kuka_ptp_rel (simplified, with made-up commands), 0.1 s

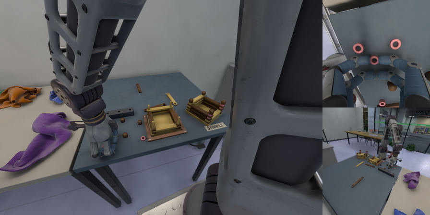R joints -42 9 126 0 45 56, 615 267 -5, 0 0 -100, 97 -24 0, 15, tips 18 -19 129, 18 12 128, -18 9 127, -18 -9 127. Torso joints 192. Base. Head -20 39. Camera 330 161 375, 73 -27 -63, -34 -94 0

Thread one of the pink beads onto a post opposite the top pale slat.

GRIP(0.0)
SET_thumb({thumb_x 0.0, thumb_y 1.0, thumb_z -0.4})
